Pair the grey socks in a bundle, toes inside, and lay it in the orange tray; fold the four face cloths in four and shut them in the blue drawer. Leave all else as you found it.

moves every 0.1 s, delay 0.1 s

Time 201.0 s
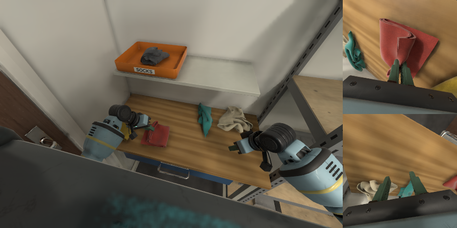C547 R572637326486592538406500466048e618600240 L474652359552583520415550516006e420619276 E515547

L497506501
L499503500499500499500
hold
L500500500
hold
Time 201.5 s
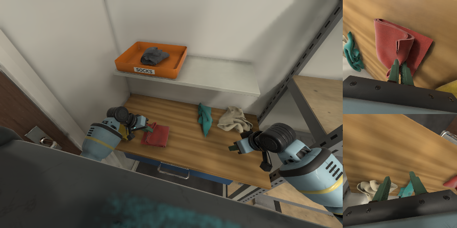C547 R572637326486592538406500466048e618600240 L473654359555582518417553515006e420619276 E515547

hold
L498500500500500501500
L495500501
L494500501501500502500
L494501501
L497501500500500501500
hold
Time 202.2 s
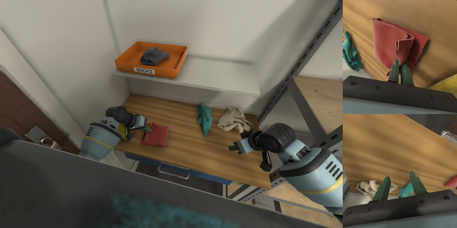C547 R572637326486592538406500466048e618600240 L470654359553583519415550516006e418618276 E515547

hold
hold
Le507502499
Le512504498
hold
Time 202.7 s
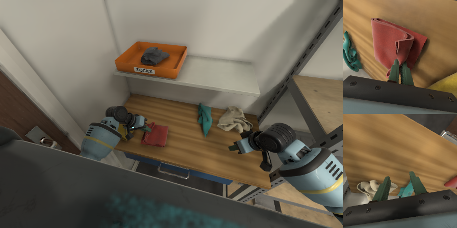C547 R573637327486591538406500466048e618600240 L470654359553583518415550516006e421619276 E515547

hold
hold
L498499501501500502524
L496499501501500504500
L494499501502500506500
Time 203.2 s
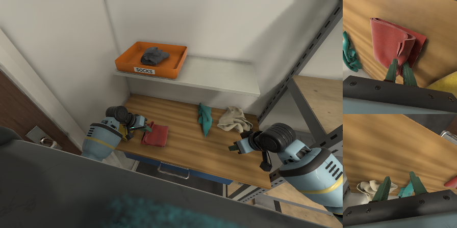C547 R572637327486592538406500466048e618600240 L469654359550585519413547516030e421619276 E515547

L493500502503500509500
L490500502503499510500
L488499502503499511500
L487500502503500512500
L486499503503500511500
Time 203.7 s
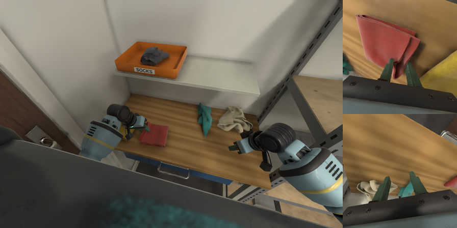C547 R572637327486592538406500466048e618600240 L464654361532591524406529518030e418618277 E515547

L486498503504500511500
L486497503504499511500
L488492502504499509500
L491487501505500507500
L496485500504500505500
